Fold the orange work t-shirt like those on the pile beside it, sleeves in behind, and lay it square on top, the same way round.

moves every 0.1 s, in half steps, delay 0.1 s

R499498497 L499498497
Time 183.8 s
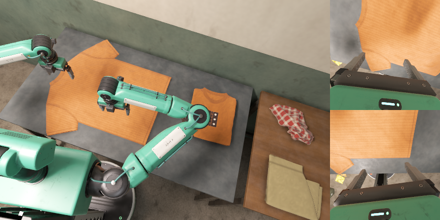C565 R461735353501600499599499484110e549698332 L386736402500600500599500484110e299695374

R509500497 L496502495500496500500
R524502497 L492508490500492500494
R542506495 L485518483500486500500
R559510494 L480526477500478500495
R569512494 L476528472500476500500
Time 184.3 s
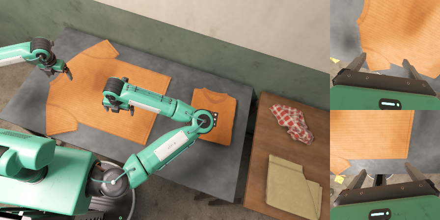C565 R469737352500600499599500484110e555700324 L383740399500600500600500495099e295697373

R572510493502498501500 L474530471500474500495
R572510493 L473532472500474500500
R571510495 L475530473500476500496
R571512495 L475530473500476500500
R574512494501498498500 L475530473500474500500
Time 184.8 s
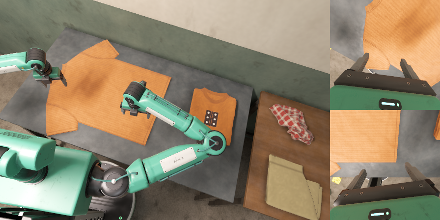C565 R489740351499600500599501485110e566705303 L376749392500600500598500519090e287701367

R562510494 L478526476500478500500
R544506496 L482518481500484500500
R526502498 L488510489500490500500
L495504497500496500497
L499500497500500500497
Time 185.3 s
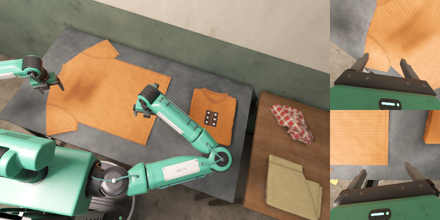C565 R500742350500600500599500486110e570707292 L373753389500600500595500532087e283703364

hold
R499498497
L498498499
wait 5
R498498496 L499498497
hold
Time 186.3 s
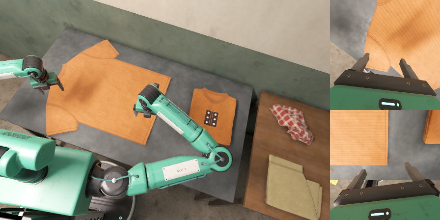C565 R500742350500600500599500486110e570707292 L373753389500600500595500532087e283703364

hold
L498498496
R498502496500496500500 L498502489500496500500
R496506492500490500493 L498508482500492500496
R494512491500482500500 L497514476500488500500
R494516491501478498494e501500498 L497518472500486500496e498500496
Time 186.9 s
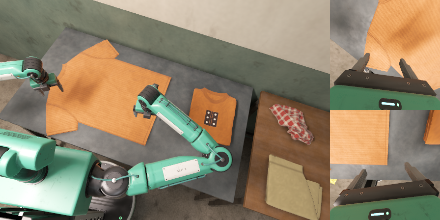C565 R499743349500600500600500491103e570707291 L372754386500600500593500536083e282704363

R495520489501474498500 L497522464500482500500
R493526488500468500493 L496524459500480500495
R493532486500464500500 L497530455500478500500
R492534487500464500493 L497530455500476500496
R493538486500464500500 L496532456500474500500
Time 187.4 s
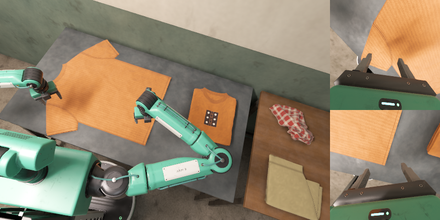C565 R498751346500600500598500520083e570709290 L372762376500600500585500553070e280707361

R492540487500464500493 L495532458500474500495
R492542487500462500500 L496534459500476500500
R492542487501462498492 L498534460500476500496
R494544487501462498500 L497534462500476500500
R495544489500462500493 L496534463500474500495
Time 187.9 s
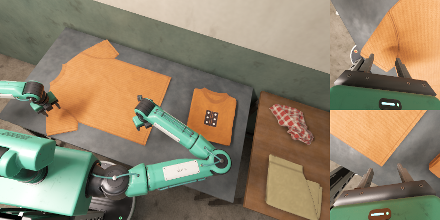C565 R496762343500600500585500553068e570713288 L371771365499600500570500571061e279712360

R495546489500462500500 L495534465498474499500
R493548488500462500494 L495532468500476500500e495512497
R493550488500462500500 L494534469500476500500
R495550489501464498500 L496534471500476500496
R496548492501466498500e501510503 L496534473500476500500
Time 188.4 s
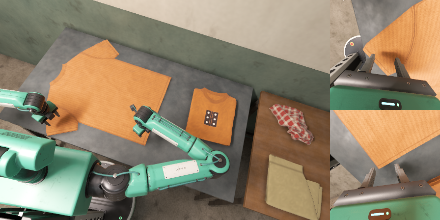C565 R494776340500600500560500580055e570717287 L370781356500600500551500586052e278717358

R496548492500468500496 L498530477500478500500
R497544493500472500500 L496526481500482500500
R499538494500476500500 L497522483500484500500
R498528496502482501500 L499516487500488500500
R498520496502488501500 L498512492500492500497
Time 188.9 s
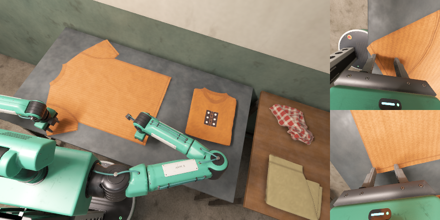C565 R494788339500600500536500593051e570720288 L369789351499600500534500594052e278722358

R499510497500492500500 L498506496501496498497
hold
L499498497500500500500
hold
hold
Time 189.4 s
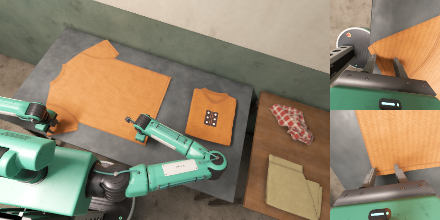C565 R493790339500600500532500595051e570721288 L369790351500600500532500595049e277722357

L500500500
hold
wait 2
R499502497 L499500497
R499506497 L499506497
R498510499 L498510499
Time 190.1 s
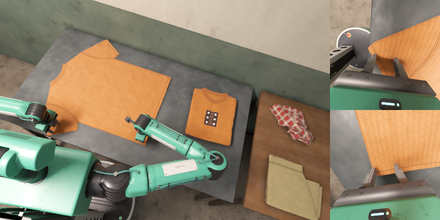C565 R493791338500600500532500595051e570721288 L369791351500600500532500595049e278723357

R498510499 L498510499
R498508499 L499508497
R498506499 L499506497
R501504498 L498504499
R501504498 L498504499
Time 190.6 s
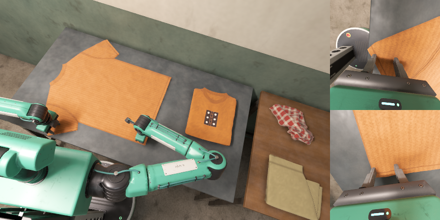C565 R493794339500600500532500595051e570722288 L369793351500600500532500595049e278724357

R498504499 L501504498
R498504499501500498497
R498504499500500500496
L498504499
R500504500500500500497 L500504500500500500495
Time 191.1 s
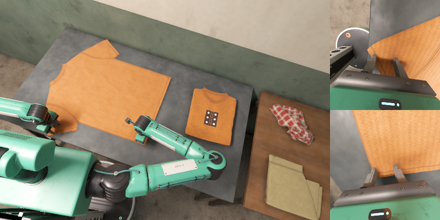C565 R493794339500600500532500595047e569722288 L369794351500600500532500595049e278724357

L501502503
R501502503500500500494 L501502503500500500495
R502502504 L502504504
R502504504500500500495 L501504506500500500494
R502504504 L501502506
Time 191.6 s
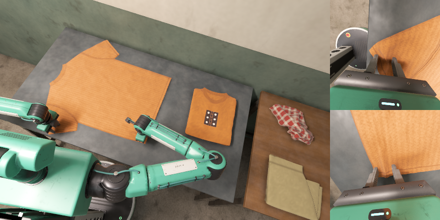C565 R494794339500600500532500595033e569722288 L369794352500600500532500595033e278724358

R502502504500500500494 L501502506500500500494
R501502506
R501504506500500500495 L501504503500500500495
R502504504 L501504506
R502502504501502498494 L501502506500498500494
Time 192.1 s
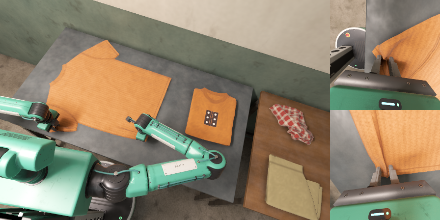C565 R494794341500600500531500595022e569722289 L370794353500600499532501595022e279724358

R504502505 L501502506
R502504504500500500494 L502504504500500500494
R502504504 L502504504
R502504504500500500496 L502504504502500501497
R501502506 L501502506
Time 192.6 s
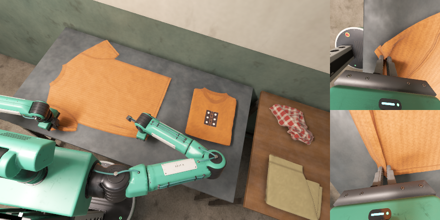C565 R495794342500600500532500595006e569722289 L370794354499600500531501595006e279724359

R501504506500500500495 L501504506501500498495
R502504504 L501504506
L501504503500500500500
R502504501
L501502503
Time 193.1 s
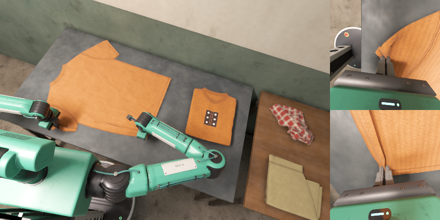C565 R495794343500600500532500595004e569723290 L370793355500600500532500595003e279724359

hold
hold
hold
R502502501 L501498503
R502500501 L501492506
R502498501498500499500 L503486507497500501500
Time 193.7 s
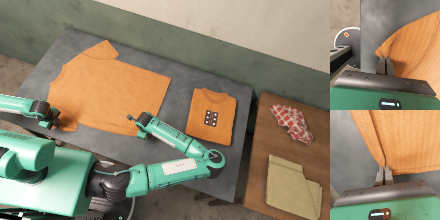C565 R495794343500600500532500595004e569723290 L371793356500600500531500595003e279724359

R502494501497500501500 L504480508
R501492503497500501500 L504474512
R502490504497500501500 L504470515497500501500
R502488504496500502500 L507466519496500502500
R501486506494500501500 L507462522496500502500
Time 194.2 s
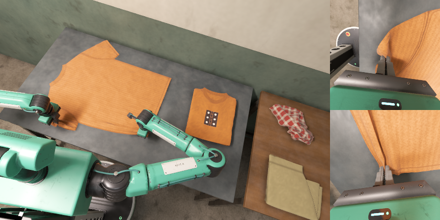C565 R496792345499600497532503595004e569722291 L372786360499600497531503595003e281720361

R503486507493500503500 L509458526494500501500
R502484508493500503500 L510454531493500503500
R503482509492500502500 L512448537493500503500
R505482511491500503500 L514444541493500503500
R504482512491500503500 L515444546491500503500e525468524
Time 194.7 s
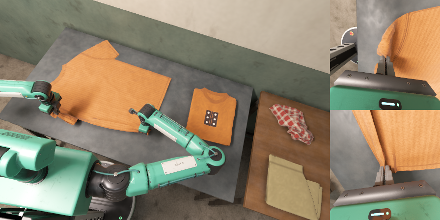C565 R497788348496599489531511594003e568721293 L375772370497600491531510595003e285714365

R503482514489500502500 L517446550491500503500
R504482515486500503500 L518450553491500503500
R504484515487500506500 L518454556489500505500
R504486515488500504500 L517462557489502505500
R506488516488500504500 L519468558491502503500
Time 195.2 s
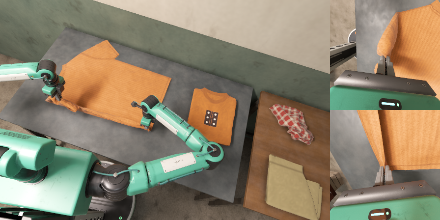C565 R498784352493597478531523592003e567720299 L381759385493598480531521593003e295708373

R506490516487500506500 L519478558488500504500
R504492515485500504500 L520486559488500504500
R506496516486500503500 L520496559491500503500
R505498518486500503500e495504518 L520504559489500505500e553494526
R503500517487500506500e489502527 L519514558489500505500e557482526
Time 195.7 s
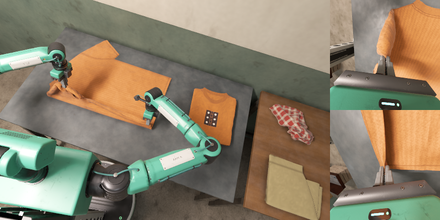C565 R500782357489593465530537588003e565721305 L387757402490594469530533589003e308706380

R504502515488500504500 L519520558491500503500e557488523
R504504515488500504500e487508527 L517528557491500503500e562504522
R504508515488500504500 L516536554491500503500
R504512515488500504500 L516544554491500503500
R504508515488500504500 L516544552491500503500
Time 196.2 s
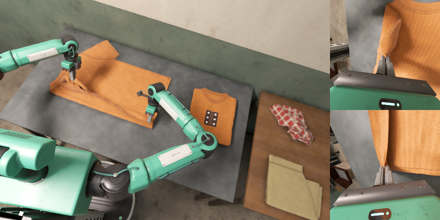C565 R502784362485588454528548583003e562723311 L392765418487590459529543586003e324708386

R502512511489500502500 L513552545492500504500
R502512511491500503500 L513552542493500503500
R502512508491500503500 L512550537493502503500
R503510507492500502500 L510544531496502502500
R503508507494500501500 L508540527496500502500
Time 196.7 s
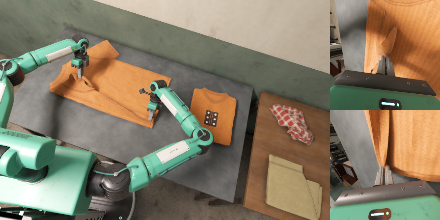C565 R503788365482582446526557578003e559726316 L396779429484586452528550582003e342716388

R501506506494500501500 L504532522
R499504502 L502520508499500502500
hold
hold
hold
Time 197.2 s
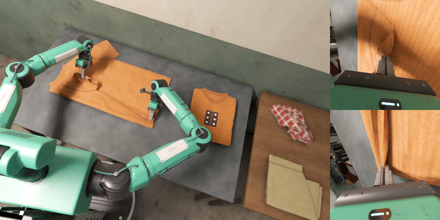C565 R503789366482581444526559577003e558726317 L397784432483586451527552581003e348719388

L498498499
hold
hold
hold
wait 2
L498508499
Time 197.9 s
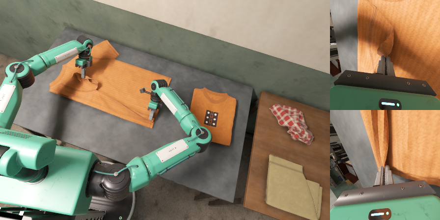C565 R503789366482581444526559577003e558726317 L397784433483586451527552581003e348719388

L497518501
L500520500
L498516499
L498508499
hold
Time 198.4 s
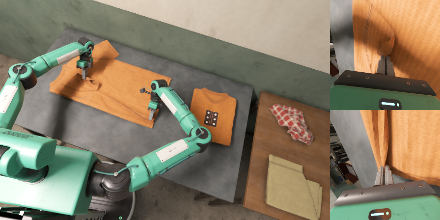C565 R503789366482581444526559577003e558726317 L397788433483585451527552581003e350721388

L497498498
hold
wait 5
R498496499500500500510 L497496498500500500510
R498494499500500500523 L497494498500500500524
R500492500 L498492499
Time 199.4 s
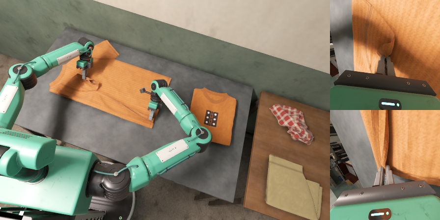C565 R503789366482581444526559577024e558726317 L397788433483585451527552581023e350721388

R499490502500500500511 L500490500500500500511
R499490504 L501490503
R500488507500500500509 L501490506501500498508
R502486511 L501486510
R504482515500500500503 L503482514500500500504
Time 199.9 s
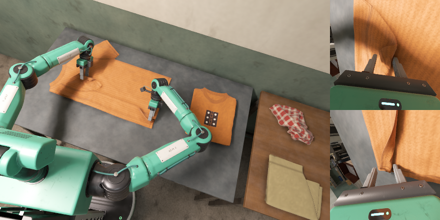C565 R504787368481581444526559576046e557726318 L398786435483586451527552581046e352720388

R505474521 L505474521
R507464526 L508466524
R508458527e490480522 L508458527
R507458526e491474520 L505456525
R504470515e491478520 L502470511
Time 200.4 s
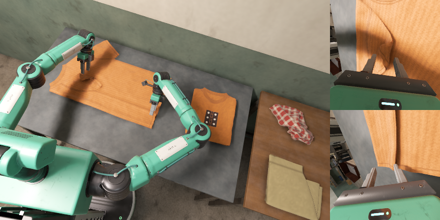C565 R506779375481581444526559576049e556721322 L400777442484586451527552581050e368717387

Re496494507 L498490499
hold
hold
hold
L497498493
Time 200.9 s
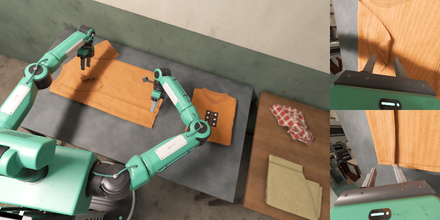C565 R507776376481581444526559576049e555720323 L401775444483586451527552581050e370716386

R496498499 L496498492
R493498500501498498500 L489498491 B501500498
R490498501 L483498489500498500500 B502500496
R487498501500498500500 L480498487 B503501493
R483498503500496500500 L476498486500496500500 B504501491
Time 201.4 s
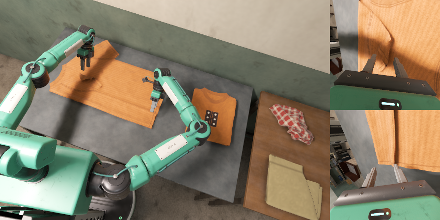C565 R506777376482581444526559577049e555720323 L400775443483585451527552581050e365716389

R481498504500496500500 L470498484501494498500 B505501489
R476496503500494500500 L463498483499494497500 B506500488
R474498502500494500500 L460498480498494499500 B507501486
R472498505500494500500 L458498479500494500500 B507501484
R469498506500494500500 L455498477500492500500 B508501482
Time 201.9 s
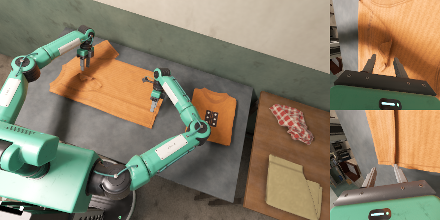C565 R506777376482581444526559577049e555721323 L400775443483586451527552581050e353715396

R468498505500492500500 L449498475500492500500 B509501481
R465498505500492500500 L446498473500492500500 B510501480
R463498509500492500500e480498530 L445498475498492499500 B510501479
R463498509500490500500 L443498474498490499500 B510502478
R462498506500490500500 L441498473500490500500 B510502477
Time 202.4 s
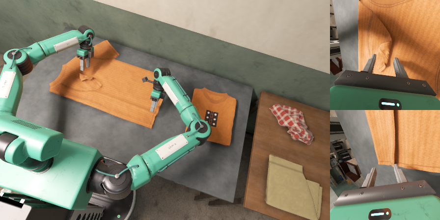C565 R506777377482581444526559577049e556721324 L400775443484586451527552581050e342715405

R459496507500490500500 L440498472500490500500e431492488 B511501476
R461498508502492501500 L440498472500490500500 B511501477
R461500508502492501500 L441498473500490500500 B511502476
R462500506500490500500 L441500473497492501500 B511502477
R461498508501490498500 L441498473498492499500 B511501477
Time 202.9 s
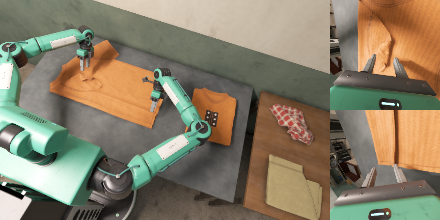C565 R506776376482581444525559577049e557722324 L400775443483586451527552581050e336713414

R464498507500492500500 L443498474500490500500 B510501478
R465498505500492500500 L446496473500490500500 B510501478
R468498505500492500500 L449496475500492500500 B509501479
R469498506500492500500 L452498478500492500500 B509501481
R471498504500492500500 L455498477500492500500 B508502482
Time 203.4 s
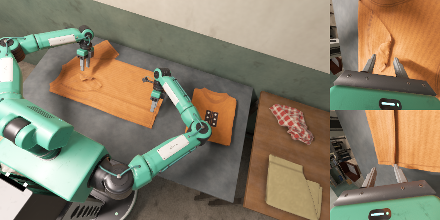C565 R506776376482581444526559577049e557723324 L400775443484586451527552581050e331713420

R473498504500494500500 L458498479500494500500 B508502483
R476500503500494500500e487498520 L463498483499496502500 B507501485
R479498503 L468496483499494502500 B506500487
R483498503500496500500 L472498484 B505500489
R484498502502496501500 L477496487500496500500 B505501491
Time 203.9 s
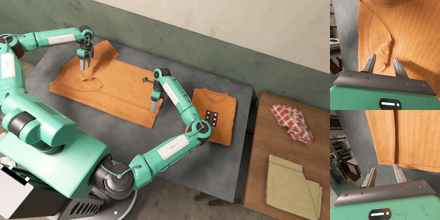C565 R506776376482581444526559576049e557723324 L400775443483585451527552581050e329713424

R488498499 L482498491 B504501493
R493498500500498500500 L487498494 B502501494
R496498499 L493498496
hold
hold
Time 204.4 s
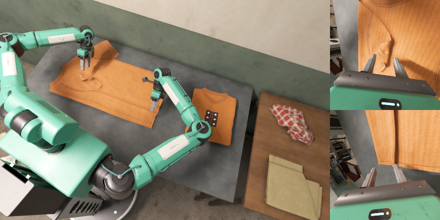C565 R506776376481581444526559577049e557723324 L400775443483585451528552581050e329713425

L501498496
hold
hold
R505498511504500498500e496484509 L505498511503500499500
R509498526508500498500e494466516 L511498527507500497500
R514498543512500496500e490452522 L517500543512500496500
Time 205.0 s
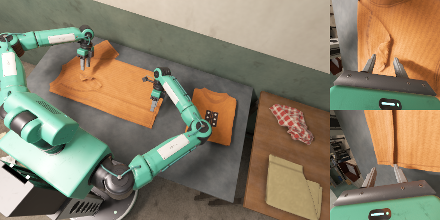C565 R507776379482583446526557578049e557720325 L401775446484587453528550582050e330713426

R519498554516500494497e486460524 L520500557515500496497
R523498566521500495500e482476527 L525500567518500495500
R528500574523500494500e481490525 L529500575519500493500
R530500578524500492500e477492530 L530502581522500493500
R527500578524500492500 L529502579522500493497
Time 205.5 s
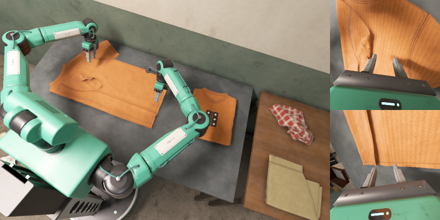C565 R514776398487592462529540587046e552713332 L408776465489594467530535589047e339712429

R526500576524500492500 L528502577522500493500
R526498576526500491497 L528500577522500493500
R526504576523500491500 L528506577522500493500
R525512574522500493500e468502534 L526512576521500495500
R524522572522500493500 L526522576518500495500
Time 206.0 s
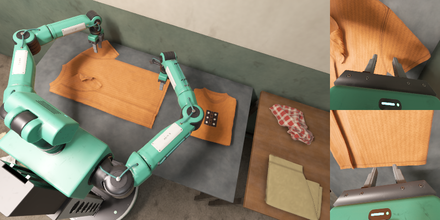C565 R521778420494598482531519593043e546712339 L415778487495599485531516594044e350713432

R525528570522500493500 L526528573518500495500
R523534563519500493500 L523530563518500495500
R518530553516500494500 L519528554515500496500
R513524538512500496500 L514524541512500496500
R511518527509502497500 L511516527509500497500
